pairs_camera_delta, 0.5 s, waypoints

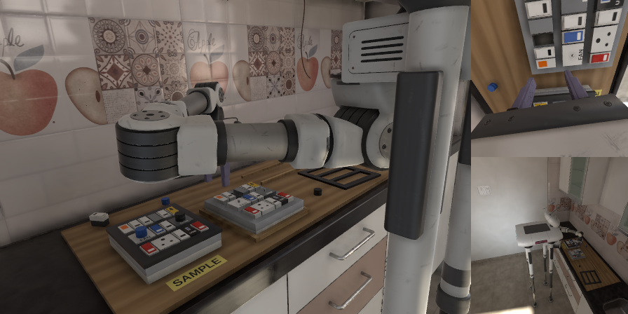R -51 61 825, 8 96 27, 74 13 -66, 57. Base. Camera 1219, -7 -96 -27

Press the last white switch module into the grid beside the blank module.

position x=-186 y=+16 z=+0 rotation rx=-1.5 ry=-14.0 rz=-3.7 | base forward=+0 left=+0 turn_left=+0.0
